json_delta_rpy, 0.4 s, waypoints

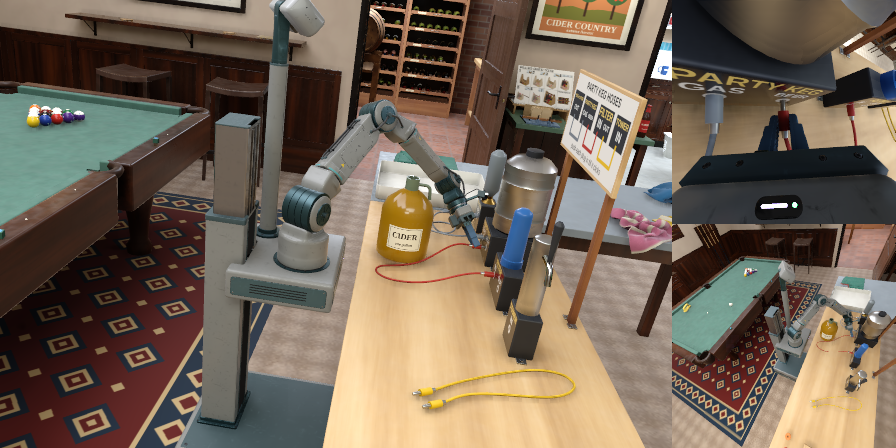R 587 265 55, 50 -51 -69, -1 -81 59, 15. Base. Camera 254 -1494 797, -7 92 -39, 99 12 11

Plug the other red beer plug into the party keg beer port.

{"arm": {"position": {"x": 23.2, "y": 1.7, "z": 1.3}, "rotation": {"roll": 0.3, "pitch": -0.6, "yaw": 0.8}, "grip": 0.00}, "base": {"forward": -0.1, "left": 0.0, "turn_left": 0.0}}
